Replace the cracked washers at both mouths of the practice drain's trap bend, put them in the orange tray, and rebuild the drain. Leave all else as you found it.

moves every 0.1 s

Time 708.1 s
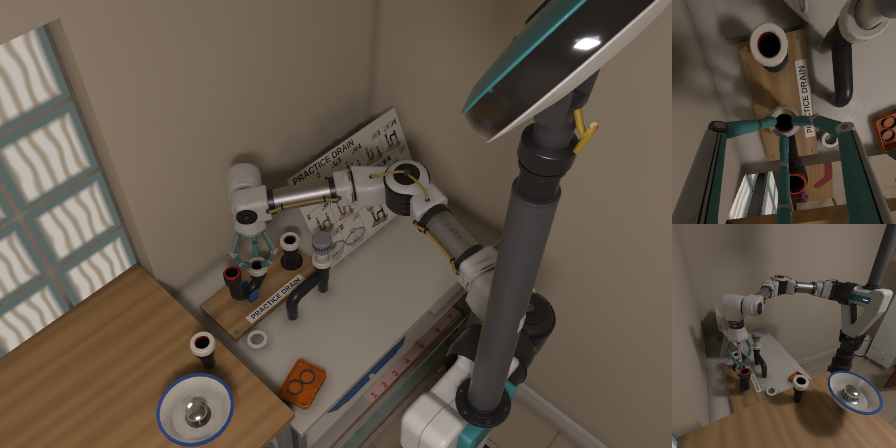C551 R442844502500600500521500402027t500480700i518511700m483510700e533760490

R500499499500431500500
R500498499500430500500
R500500498500434500500e500505500
R501504499500454500500
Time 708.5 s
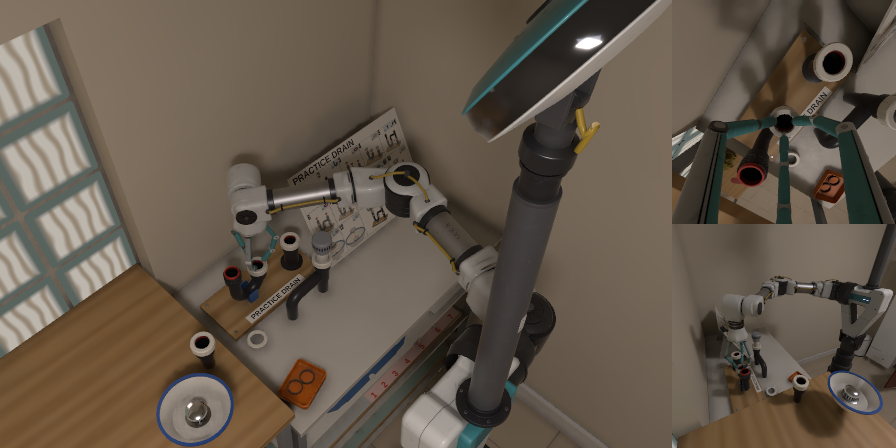C551 R442844502500600500586500449027t500480700i518511700m483510700e533761489

R501509499500476500500
R500507499
R500504498
Ri500499500
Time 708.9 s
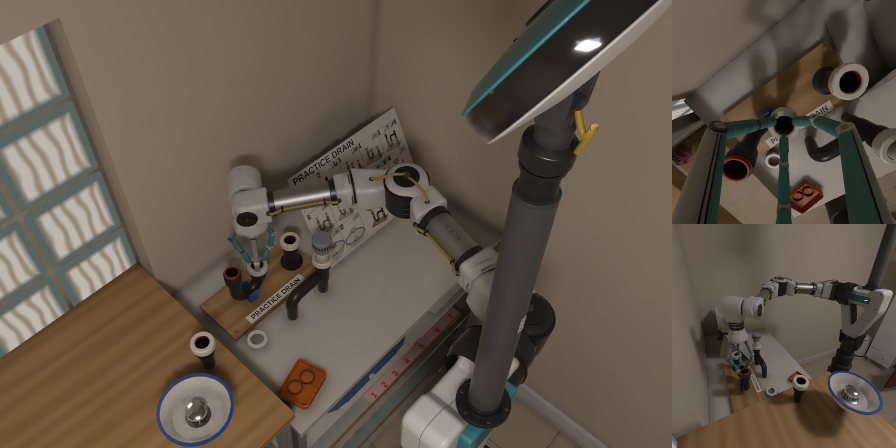C551 R442845502500600500595500469028t500480700i518511700m483510700e533762490

hold
Ri499498500
hold
R500504499
R500504499500505500500
R500505499500524500500i499497500
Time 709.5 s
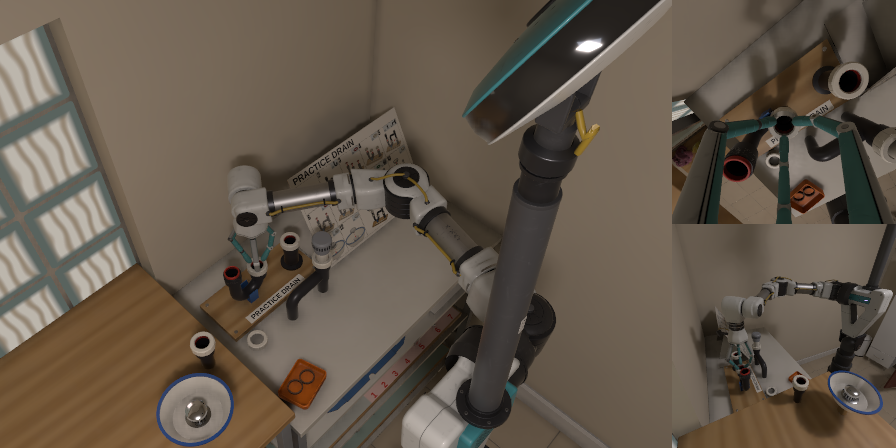C551 R442845502500600500594500465028t500480700i518511700m483511700e532762489

R500505498500546500500m500500499e500501499
R500505498500562500500i498498500m500499500e500499499
R500504498500568500500i498499500e499499499
R500504498500570500500e499502500
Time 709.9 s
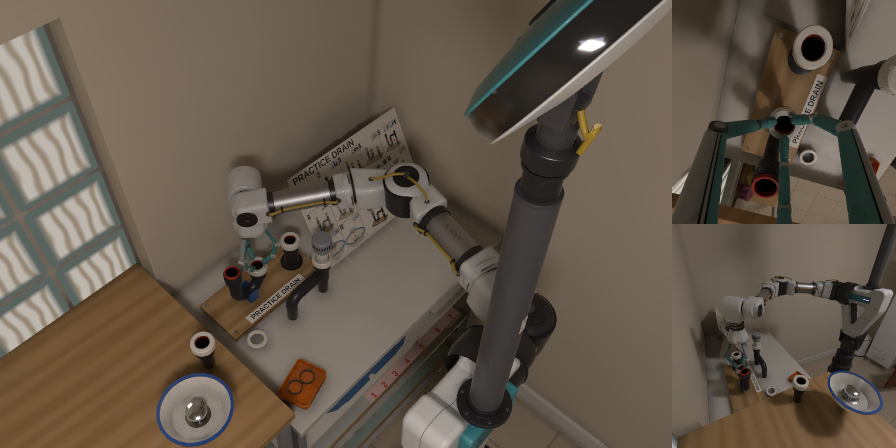C551 R442845502500600500549500413027t500480699i519508699m484510699e532762489

R500504498500570500500i497501500e500502500
R501504498500570500500m499499500e499501500
R501504499500570500500i497502500e498499499
R501504498500571500500e499500499
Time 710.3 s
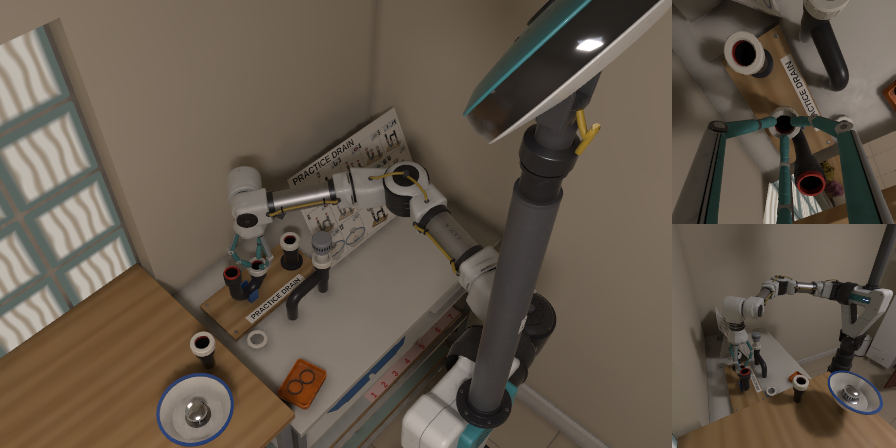C551 R442846503500600500469500405025t500480699i516509699m484510699e532761489

R501504498499571500500i500501500m498499501e498500499
R501504498499571500500i501500500m497500501
R501504498499570500500m497500501
R501504498500570500500e499502500
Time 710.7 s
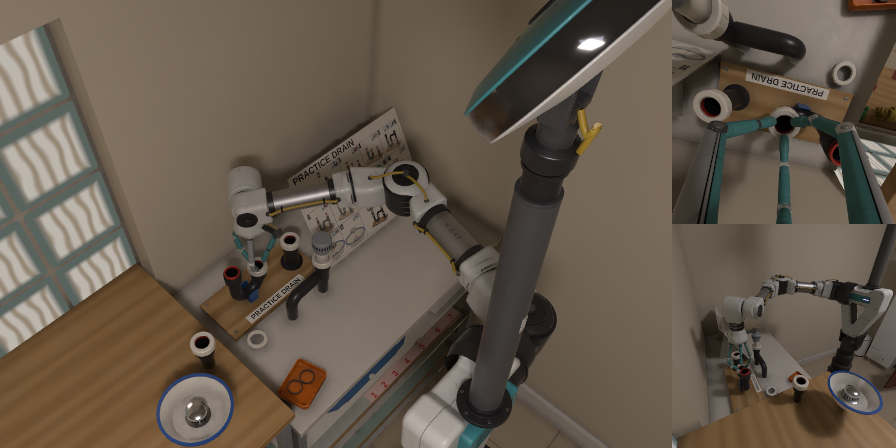C551 R442846503500600500409500459025t500480699i516510699m484510699e532760489

R500504498500571500500e500500499
R500504498499571500500i501500501e500499499
R500504498499571501500i502500501m496500502e499500500
R500504498500570501500t500500501e499500500
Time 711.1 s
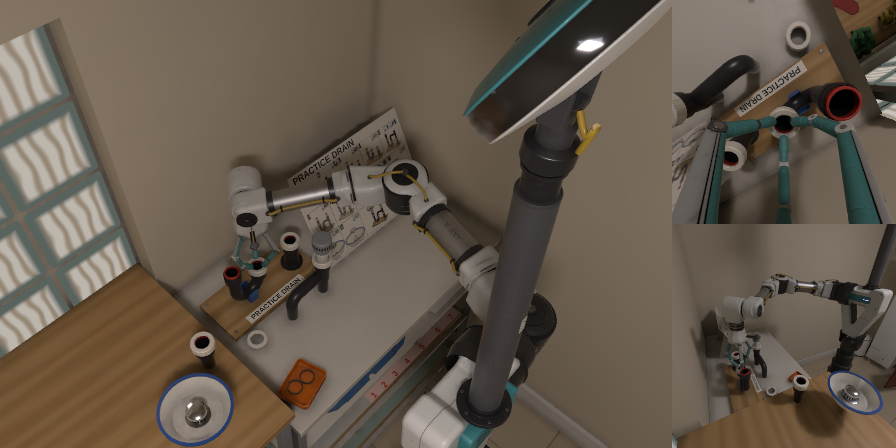C551 R442846503500600500409500541025t500480699i516509699m484509699e532759489

R500504497500570500500i502501501e499499499
R500504497500570500500i502501500e499500499
R500504498500571500500i503501500m496501501e499500499
R500504498500571501500e499499500
